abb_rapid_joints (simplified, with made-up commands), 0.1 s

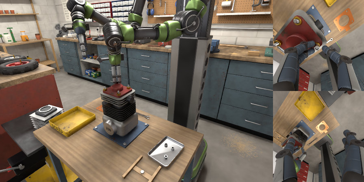R joints 22 15 107 41 -106 121, 535 -335 385, 0 0 -100, -59 -81 0, 126, tips 0 -75 146, 12 74 147, -12 74 147. L joints -33 30 62 39 -98 82, 507 -139 253, 1 0 -100, -70 -71 -1, 19, tips 0 18 145, 12 -18 147, -12 -17 147. Torso joints 829. Base. Camera 1027 395 549, -70 -56 -44, -61 79 -4
T_ROB_R: MoveAbsJ [22.5,15.0,107.3,40.5,-106.2,121.0], v10, fine, tool0;
T_ROB_R: g_MoveTo 126.1;
T_ROB_R: Set_thumb [0.0,-74.9,145.6];
T_ROB_R: Set_index [11.5,73.7,146.7];
T_ROB_R: Set_middle [-11.5,73.7,146.7];
T_ROB_L: MoveAbsJ [-33.2,30.0,61.8,39.3,-98.4,82.1], v10, fine, tool0;
T_ROB_L: g_MoveTo 18.7;
T_ROB_L: Set_thumb [0.0,18.2,145.4];
T_ROB_L: Set_index [11.5,-17.8,146.5];
T_ROB_L: Set_middle [-11.5,-17.3,146.5];
Set_torso [829.1];
Set_base [0.0,0.0,0.0];

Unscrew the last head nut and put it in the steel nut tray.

T_ROB_R: MoveAbsJ [22.5,14.9,107.5,40.6,-106.2,121.0], v10, fine, tool0;
T_ROB_R: Set_index [11.5,73.6,146.7];
T_ROB_R: Set_middle [-11.5,73.6,146.8];
T_ROB_L: MoveAbsJ [-33.6,33.0,57.1,37.5,-104.7,71.6], v200, fine, tool0;
T_ROB_L: g_MoveTo 19.2;
T_ROB_L: Set_thumb [0.0,18.3,145.4];
T_ROB_L: Set_index [11.5,-17.9,146.6];
T_ROB_L: Set_middle [-11.5,-17.7,146.5];
Set_base [0.2,0.0,0.0];
